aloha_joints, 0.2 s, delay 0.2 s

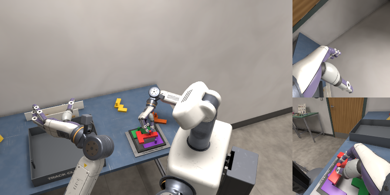R joints -4 54 4 93 113 -93 -38, 352 -336 102, -50 47 -73, 59 80 10, 3, tips 15 34 125, 16 58 126, 7 45 65, -10 42 58, -22 41 52. L joints 72 36 -23 134 30 -91 134, 514 145 634, 67 -74 7, -74 -67 1, 96, tips 15 12 123, 21 -106 124, 4 -106 125, -13 -107 122, -28 -104 102. Torso joints 787. Camera 7 624 1220, 28 -71 -65, -92 -39 3
[1.255, 0.621, -0.399, 2.332, 0.521, -1.580, 2.332, 1.00, 0.015, 0.012, 0.123, 0.021, -0.106, 0.124, 0.004, -0.106, 0.125, -0.013, -0.107, 0.122, -0.028, -0.104, 0.102, -0.066, 0.947, 0.065, 1.623, 1.974, -1.619, -0.664, 0.03, 0.015, 0.034, 0.125, 0.016, 0.058, 0.126, 0.007, 0.045, 0.065, -0.010, 0.042, 0.058, -0.022, 0.041, 0.052, 0.787]

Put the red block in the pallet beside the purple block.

[1.253, 0.622, -0.398, 2.332, 0.522, -1.579, 2.332, 1.00, 0.015, 0.012, 0.123, 0.021, -0.106, 0.124, 0.004, -0.106, 0.125, -0.013, -0.107, 0.122, -0.028, -0.104, 0.102, 0.077, 0.903, -0.079, 1.513, 1.923, -1.723, -0.788, 0.00, 0.015, 0.041, 0.123, 0.017, 0.049, 0.123, 0.007, 0.045, 0.065, -0.010, 0.042, 0.058, -0.021, 0.041, 0.053, 0.787]
